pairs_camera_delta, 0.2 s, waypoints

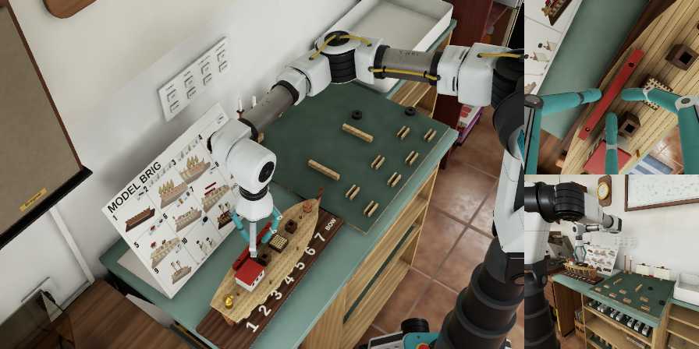R -16 162 1378, 1 63 77, 83 42 -36, 30, tips 0 -22 200, 18 11 199, -18 10 199. Base. Camera 2112, -6 -64 -76

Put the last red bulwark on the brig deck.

position x=+5 y=-16 z=-6 grip=+3 thumb thumb_x=+0 thumb_y=-1 thumb_z=+0 index index_x=+1 index_y=+1 index_z=+1 middle middle_x=-2 middle_y=+1 middle_z=+1 | base forward=+0 left=+0 turn_left=+0.0
